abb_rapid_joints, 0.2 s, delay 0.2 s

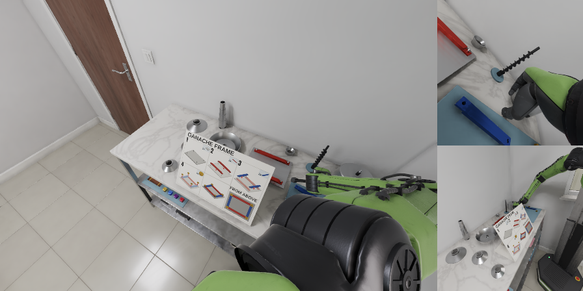R joints -45 61 81 -54 105, 148 -678 73, -23 -28 -93, 34 -92 20, 21, tips 15 22 124, 15 72 126, 6 44 74, -10 40 66. Torso joints 912. Base. Head -38 48. Camera 111 -49 805, 53 -41 -74, -62 -79 0
MoveAbsJ [-45.5,61.4,81.4,-53.8,104.8], vmax, fine, tool0;
g_MoveTo 20.5;
Set_thumb [15.1,22.3,124.2];
Set_index [15.0,71.8,125.5];
Set_middle [6.1,43.9,73.9];
Set_ring [-9.9,40.5,65.7];
Set_torso [911.8];
Set_base [0.0,0.0,0.0];
Set_head [-38.0,48.1];

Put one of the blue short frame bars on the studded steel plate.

MoveAbsJ [-36.3,56.1,81.6,-70.8,83.8], vmax, fine, tool0;
g_MoveTo 20.8;
Set_thumb [15.4,22.6,124.2];
Set_index [14.8,72.1,125.5];
Set_middle [6.0,44.1,73.6];
Set_ring [-9.9,40.5,65.8];
